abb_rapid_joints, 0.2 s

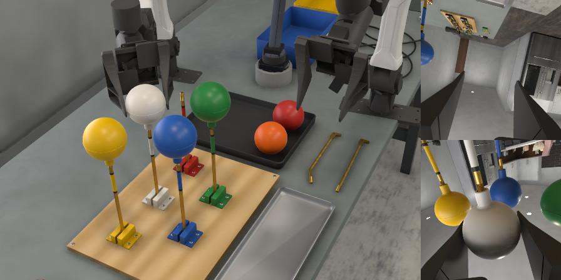R joints 19 11 109 -31 73 0, 566 -77 249, 81 59 1, -59 81 0, 75. L joints 9 -6 101 19 91 1, 501 233 269, 91 -13 -40, 14 99 -1, 75. Camera 1339 393 842, -73 -32 -60, -37 93 -4
T_ROB_R: MoveAbsJ [18.5,11.3,109.2,-31.1,72.7,0.3], vmax, fine, tool0;
T_ROB_R: g_MoveTo 75.0;
T_ROB_L: MoveAbsJ [8.8,-6.5,101.2,18.7,90.6,1.0], vmax, fine, tool0;
T_ROB_L: g_MoveTo 75.0;

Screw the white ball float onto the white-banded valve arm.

T_ROB_R: MoveAbsJ [18.2,8.9,112.4,-32.0,72.9,0.2], vmax, fine, tool0;
T_ROB_L: g_MoveTo 74.7;
